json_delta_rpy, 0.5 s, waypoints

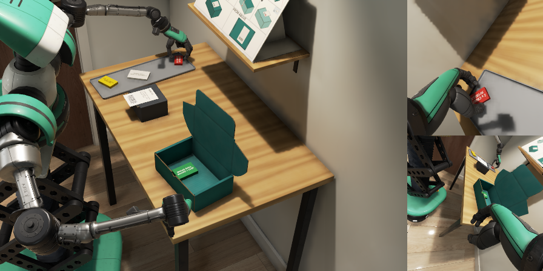R 456 -383 141, 0 1 -100, -1 100 1, 26, tips 14 27 125, 24 67 125, 6 67 126, -10 41 66, -21 39 59. L 488 625 40, 0 0 -100, -100 3 0, 46, tips 15 -16 124, 23 -77 125, 6 -78 125, -10 -40 66, -22 -39 60. Base. Camera 480 -1266 1255, 5 75 -66, 100 -5 2

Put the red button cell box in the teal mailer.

{"right": {"position": {"x": -0.6, "y": -0.1, "z": -0.6}, "thumb": {"thumb_x": 0.1, "thumb_y": -0.3, "thumb_z": 0.1}, "index": {"index_x": 0.0, "index_y": 0.2, "index_z": 0.0}, "middle": {"middle_x": 0.0, "middle_y": 0.2, "middle_z": 0.1}, "ring": {"ring_x": -0.1, "ring_y": 0.0, "ring_z": -0.4}, "little": {"little_x": 0.3, "little_y": 0.0, "little_z": -0.1}}, "left": {"position": {"x": 0.0, "y": 0.0, "z": -8.0}, "rotation": {"roll": 0.0, "pitch": -0.4, "yaw": -0.4}, "grip": 0.50, "thumb": {"thumb_x": 0.0, "thumb_y": 0.1, "thumb_z": 0.8}, "index": {"index_x": 0.0, "index_y": -1.0, "index_z": 0.0}, "middle": {"middle_x": 0.0, "middle_y": -1.1, "middle_z": 0.7}, "ring": {"ring_x": 0.1, "ring_y": 0.0, "ring_z": 0.5}, "little": {"little_x": 0.3, "little_y": 0.0, "little_z": -0.7}}}
